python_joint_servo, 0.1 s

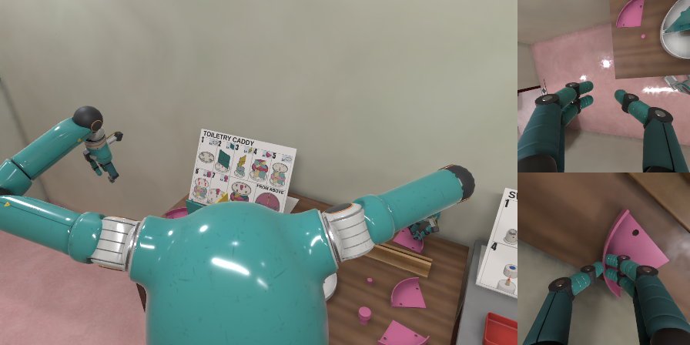R joints 71 85 -105 67 118 -41 -107, 440 -627 785, 17 -6 -98, -6 100 -7, 0, tips 0 -8 145, 12 8 146, -12 8 146. L joints 52 93 -17 116 -92 97 -94, 429 407 1099, 33 12 -94, -62 -72 -31, 30, tips 0 24 146, 12 -23 147, -12 -23 147. Torso joints 477. Base. Camera -600 -54 1753, 84 -1 -55, -3 -100 -3
right.servo_j([1.244, 1.483, -1.825, 1.161, 2.056, -0.708, -1.869])
right.gripper.move(0.000)
right.move_thumb(0.000, -0.008, 0.145)
right.move_index(0.012, 0.008, 0.146)
right.move_middle(-0.012, 0.008, 0.146)
left.servo_j([0.903, 1.621, -0.304, 2.020, -1.608, 1.689, -1.648])
left.gripper.move(0.030)
left.move_thumb(0.000, 0.024, 0.146)
left.move_index(0.012, -0.023, 0.147)
left.move_middle(-0.012, -0.023, 0.147)
torso.move(0.477)
base.move(0.000, 0.000, 0.000)

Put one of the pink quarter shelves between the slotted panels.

right.move_thumb(0.000, 0.020, 0.127)
right.move_index(0.012, -0.014, 0.134)
right.move_middle(-0.012, -0.014, 0.134)
